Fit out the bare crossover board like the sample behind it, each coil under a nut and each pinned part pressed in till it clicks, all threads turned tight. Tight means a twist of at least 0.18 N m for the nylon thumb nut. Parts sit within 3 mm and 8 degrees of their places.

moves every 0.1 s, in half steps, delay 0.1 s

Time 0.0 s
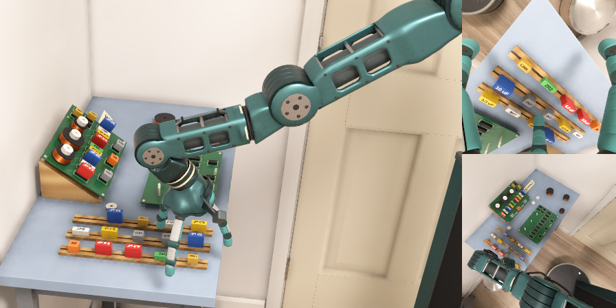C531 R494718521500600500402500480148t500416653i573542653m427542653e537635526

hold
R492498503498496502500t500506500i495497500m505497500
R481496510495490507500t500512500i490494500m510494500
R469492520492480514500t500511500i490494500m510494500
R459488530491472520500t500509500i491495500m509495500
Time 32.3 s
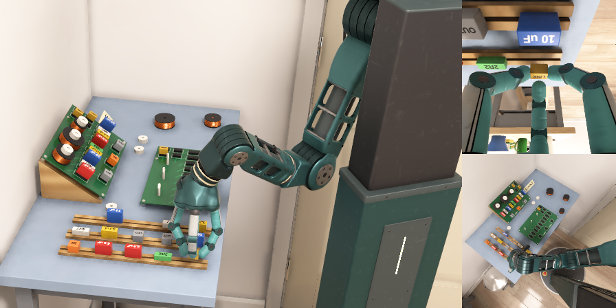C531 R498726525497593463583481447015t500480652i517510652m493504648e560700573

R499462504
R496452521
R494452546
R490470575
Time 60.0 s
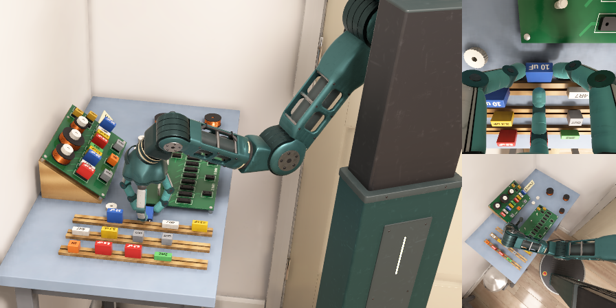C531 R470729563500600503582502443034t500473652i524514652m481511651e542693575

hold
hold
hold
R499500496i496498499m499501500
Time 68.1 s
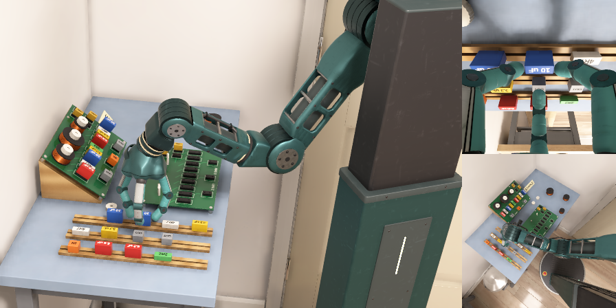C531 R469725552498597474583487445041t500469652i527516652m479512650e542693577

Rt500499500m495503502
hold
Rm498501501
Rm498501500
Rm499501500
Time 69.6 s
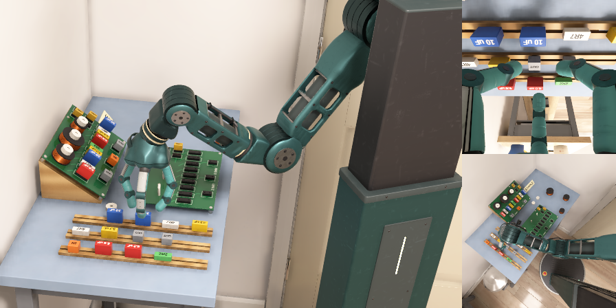C531 R472716546497596472583487445049t500467653i529516652m472516652e540692574

R542512419488500500500
R538514430490500500500
R529514446492500499500
R516518466
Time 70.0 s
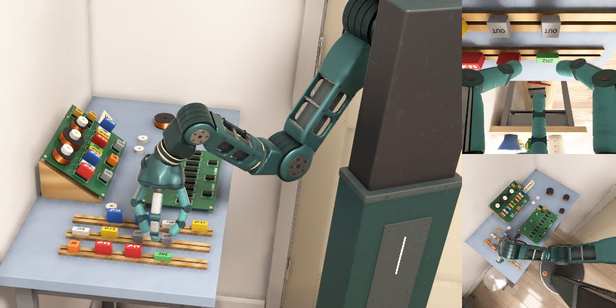C531 R480719529497594465583483446049t500467653i529517652m472516652e546694569

R507520484
R503514495
hold
hold
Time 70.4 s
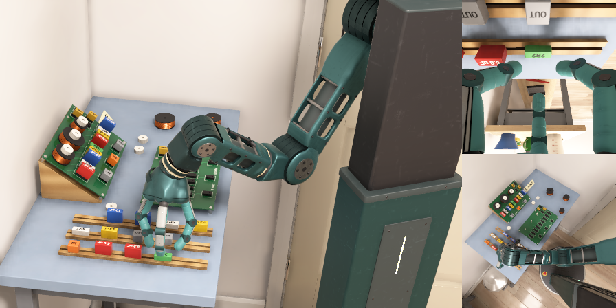C531 R483722524497593463583481447049t500467653i529517652m472516652e548695569

hold
R498514500
R498528500
R500532500
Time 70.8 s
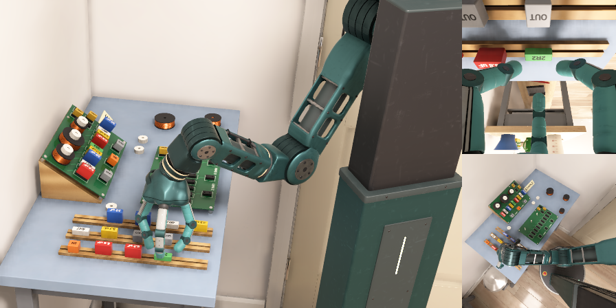C531 R482724524497593463583481447049t500467653i529517652m472516652e549695569

R500528500
R500518500
hold
hold
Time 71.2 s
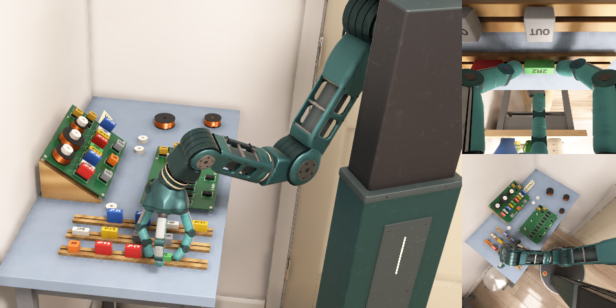C531 R482729524497593463583481447049t500468652i529517652m472516652e550696570

Rt500502500i498499500m502499500
Rt500508500i493496500m507496500
R502502502t500503500i498499500m502499500
Rt500514495i482490492m517490492
Rt500525487i468482480m530482481
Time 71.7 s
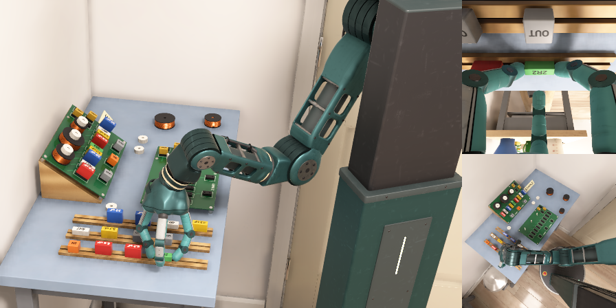C531 R482729525497593463583481447041t500472652i526515653m476514652e550696570

Rt500533480i460477469m537478471
R498500500t500532481i461478471m524486481
Rt500533482i460477471m509495496
Rm497502509
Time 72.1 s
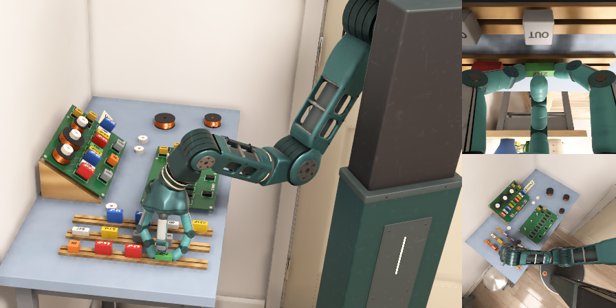C531 R482729525497593463583481447027t500475650i524514651m511494627e550696570

R500498500
R500494500m498501503
R500490500t500529484i464480477m498501501
R500488500t500523488i471483484m493504504
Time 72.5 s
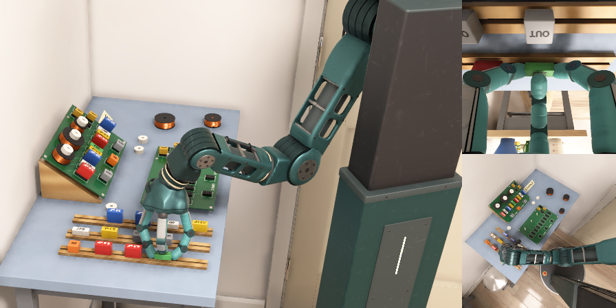C531 R482729525497593463583481447024t500474653i523513651m508496636e550696570

R502488500t500517492i478487490m487508509
R500490500t500516493i478488490m488507508
Rt500520491i472484485m497502502
Rt500523488i469482481m506497495
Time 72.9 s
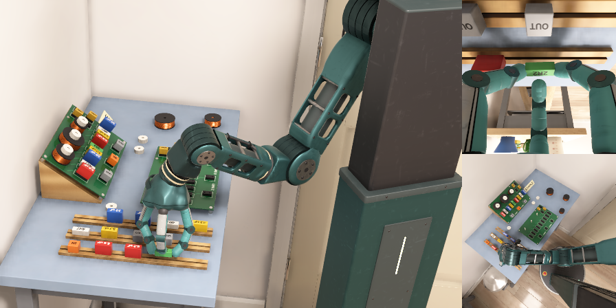C531 R482726525497593463583481447022t500475652i524514652m496502644e550695570

Rt500525487i466481479m509495492
Ri466481478m507496494
R502496500i466481479m503499498
R502484500i466481479m499500501
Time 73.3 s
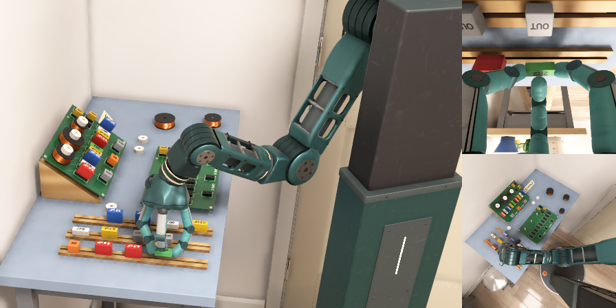C531 R482726525497593463583481447022t500475652i524514652m504498637e549695570

R501468504
R501454518t500524488i467482480m498501502
R503450536
R508466566
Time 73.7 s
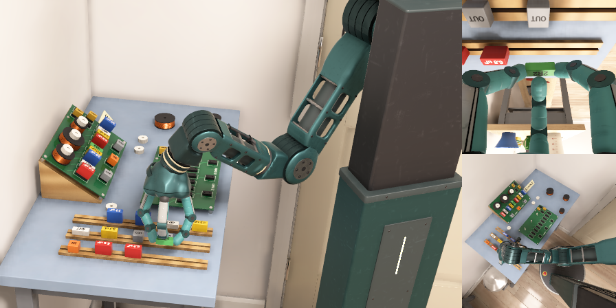C531 R483719527497593463583481447021t500475652i524514652m503498638e548695569

R511488592
R513500605
R514502607
R513500603t500523488i467482480
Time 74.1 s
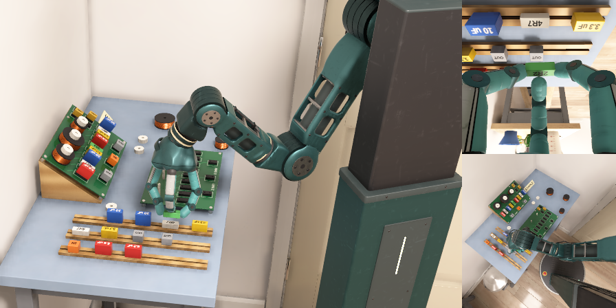C531 R485716547497593463583481447021t500475652i524514652m503498639e550698577

R513500601i467483480
R513500603i467483480
R511500604i467483480
R511500606i466482480m501500500
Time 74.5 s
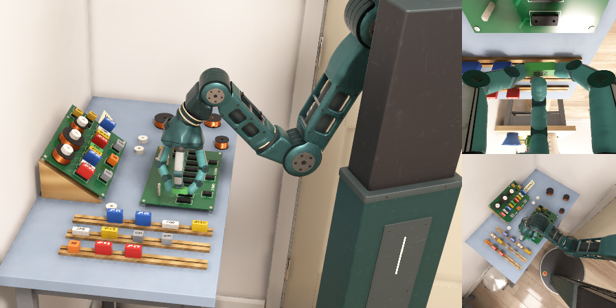C531 R488716569497593463583481447021t500475651i524514652m503498639e555701587

R513500605t500524488i466482480
R513500603500500500500i466482479m501499499
R512504597i466482479
R508518578t500523488i466483480
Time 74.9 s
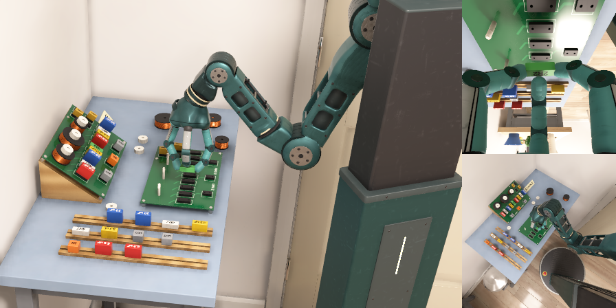C531 R491716592497593462583481447021t500475652i524514652m503498639e557702596

R506534554i466483480m499500500
R503536526i466483480
R501530506i466483480
R500518498i466483479
